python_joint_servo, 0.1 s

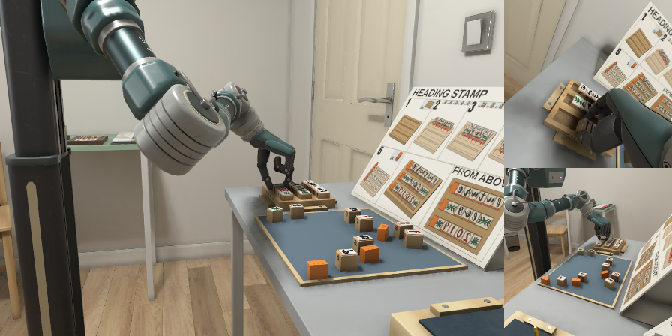R joints 31 43 -67 127 6 -83 74, 429 -63 41, 7 3 -100, 100 -1 7, 11, tips 15 28 124, 15 63 125, 7 45 63, -10 43 56, -22 42 51. Torso joints 727. Base. Camera 196 -936 263, 19 96 -20, 98 -19 0
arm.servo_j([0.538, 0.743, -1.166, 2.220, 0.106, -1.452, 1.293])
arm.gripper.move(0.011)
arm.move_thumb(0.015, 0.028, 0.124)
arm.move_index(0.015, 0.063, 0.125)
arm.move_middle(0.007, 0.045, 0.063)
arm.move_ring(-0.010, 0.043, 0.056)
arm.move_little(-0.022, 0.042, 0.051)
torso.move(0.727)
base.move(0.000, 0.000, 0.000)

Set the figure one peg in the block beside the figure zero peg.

arm.servo_j([0.561, 0.740, -1.143, 2.190, 0.207, -1.457, 1.261])
arm.gripper.move(0.000)
arm.move_thumb(0.017, 0.051, 0.116)
arm.move_index(0.019, 0.042, 0.117)
arm.move_ring(-0.010, 0.043, 0.055)
arm.move_little(-0.021, 0.042, 0.051)
